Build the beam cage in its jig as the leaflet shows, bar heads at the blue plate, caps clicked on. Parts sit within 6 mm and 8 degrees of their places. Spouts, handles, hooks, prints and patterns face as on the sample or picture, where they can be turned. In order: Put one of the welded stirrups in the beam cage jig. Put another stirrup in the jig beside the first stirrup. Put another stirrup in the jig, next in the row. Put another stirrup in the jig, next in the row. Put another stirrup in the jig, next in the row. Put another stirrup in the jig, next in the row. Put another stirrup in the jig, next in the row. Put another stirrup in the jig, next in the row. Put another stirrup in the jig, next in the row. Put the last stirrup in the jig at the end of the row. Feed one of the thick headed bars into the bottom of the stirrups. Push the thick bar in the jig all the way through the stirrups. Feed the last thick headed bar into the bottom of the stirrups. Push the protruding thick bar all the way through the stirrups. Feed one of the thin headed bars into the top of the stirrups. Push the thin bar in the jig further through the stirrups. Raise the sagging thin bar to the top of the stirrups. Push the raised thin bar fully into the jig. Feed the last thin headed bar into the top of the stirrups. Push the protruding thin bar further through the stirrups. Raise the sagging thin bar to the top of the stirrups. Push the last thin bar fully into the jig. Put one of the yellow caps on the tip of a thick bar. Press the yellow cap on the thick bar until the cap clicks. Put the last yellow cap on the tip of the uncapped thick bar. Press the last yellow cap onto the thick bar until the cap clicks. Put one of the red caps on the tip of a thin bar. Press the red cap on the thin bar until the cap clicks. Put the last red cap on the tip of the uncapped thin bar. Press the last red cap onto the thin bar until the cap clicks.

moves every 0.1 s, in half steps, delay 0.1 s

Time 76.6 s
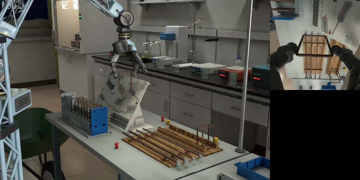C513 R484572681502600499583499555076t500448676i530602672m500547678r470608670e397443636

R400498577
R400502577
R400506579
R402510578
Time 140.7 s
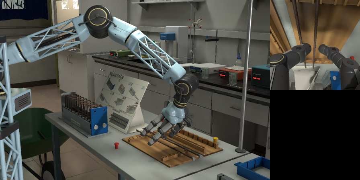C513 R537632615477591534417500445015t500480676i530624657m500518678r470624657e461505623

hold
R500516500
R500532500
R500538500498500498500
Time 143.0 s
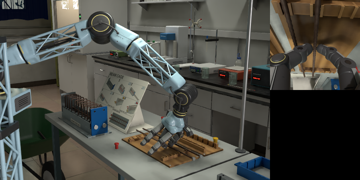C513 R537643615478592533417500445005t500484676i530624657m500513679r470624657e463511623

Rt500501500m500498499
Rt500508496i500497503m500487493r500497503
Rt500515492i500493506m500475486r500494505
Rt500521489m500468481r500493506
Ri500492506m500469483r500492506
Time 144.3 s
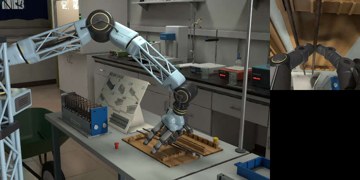C513 R537640615478592533417500445001t500486675i530603673m500510677r470604672e462509623

R486452488501500504500
R477448484t500516492i500496501r500498501
R466452478501500506500t500516492
R457454473499498506500t500496503i500527482m500504503r500527481
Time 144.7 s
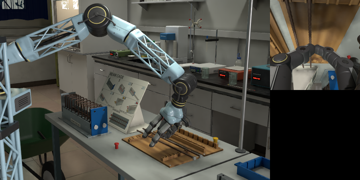C513 R534630613477591533416499445000t500490674i530597675m500505675r470597676e460502623

R470472481t500500502m500501502
R489490494500500502500m500500502
Rt500504500i500509493r500509493
R500500500500500500500t500506497i500501499m500489495r500501499
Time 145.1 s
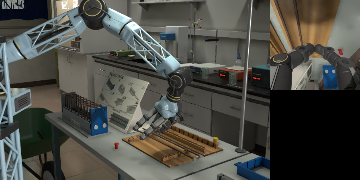C513 R528624609474591533417496445000t500488676i530623658m500508679r470623658e457496622

R509506504500500498500t500504498m500492496
R523516512t500498499i500500501m500501498r500500501
R531526517502500498500t500493500i500502499m500509500r500502499
R533528516501500496500t500492500m500510500
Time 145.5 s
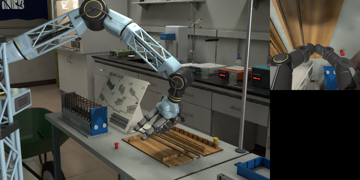C513 R531627611475591533417497445000t500487675i530623658m500508678r470623658e459500622

R531526515
R529522513501500496500
R520516509
hold
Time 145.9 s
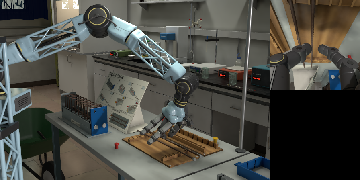C513 R537632614476591534417499444013t500481676i530625657m500517678r470625657e461505622

Rm500501500
hold
hold
R500512500
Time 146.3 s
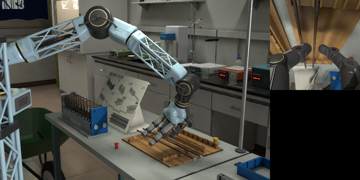C513 R538632614477591534417500445015t500480676i530625657m500518678r470625657e461506622

R500528500
R500538500498500498500
R500536500
R498532502
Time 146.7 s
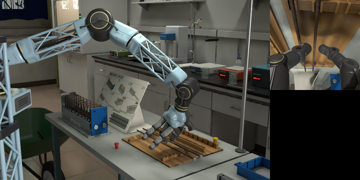C513 R538638614478592533417500445015t500480676i530625657m500518678r470625657e463510622

R498530500
R500520500
hold
hold
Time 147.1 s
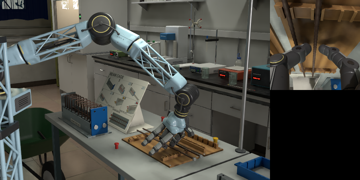C513 R538644614478592533417500445015t500480676i530625657m500518678r470625657e464513622

hold
Rt500504500m500496500
hold
Rt500504500m500496500
Rt500504500m500495500
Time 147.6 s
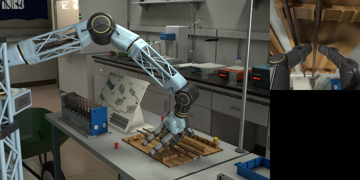C513 R538644614478592533417500445009t500483676i530625657m500515678r470625657e464512622

Rt500504500
Rt500504500m500499500
Rt500501499m500497498
Rt500504498i500497503m500492496r500497502
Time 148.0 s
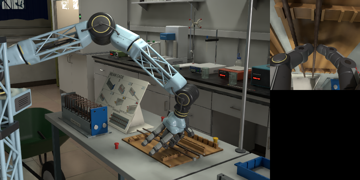C513 R538644614478592533417500445005t500485676i530625657m500514678r470625657e464512622

Rt500507496i500493506m500486494r500493506
Ri500492506r500492506
Ri500492506r500492506
Rt500507497i500492506r500492506
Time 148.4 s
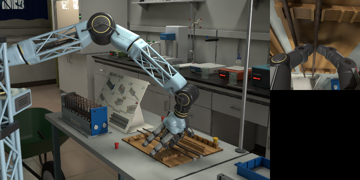C513 R538644614478592533417500445003t500486675i530616664m500512677r470616664e464512622

Ri500492505r500492505
Ri500492505r500492505
Ri500493504m500490496r500493504
Rt500503499i500501500m500495498r500500501
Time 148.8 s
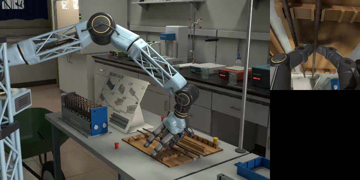C513 R538644614478592533417500445003t500486675i530608669m500512677r470608669e464512622

R500500498t500499500i500505497m500500501r500505497
Rm500501500
R498502500t500499500
Rt500499500m500501499
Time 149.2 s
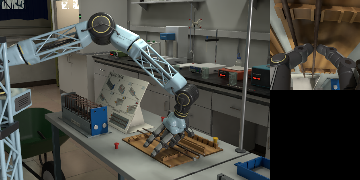C513 R538644614478592533417500445006t500484675i530612667m500513678r470611667e464513622

hold
Ri500512490r500513490
Rt500508497i500509494m500487495r500509493
Rt500516493i500501500m500476489r500500499
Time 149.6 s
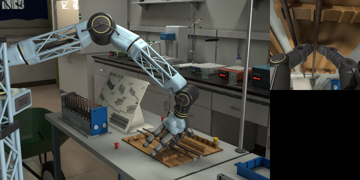C513 R538644614478592533417500445007t500484675i530617663m500514677r470618662e464513622

Rt500520490i500492506m500470484r500492506
Ri500492506m500472485r500492506
Rt500519491i500492506r500492505
R500496500i500492505r500492505
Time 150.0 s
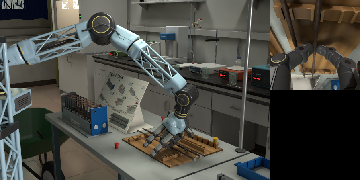C513 R538644614478592533417500445001t500486674i530613667m500511676r470612667e464513622

R500492500i500492505r500492505
R500488500r500492505
R500482498i500494503r500492505
R498474498i500494503r500491504
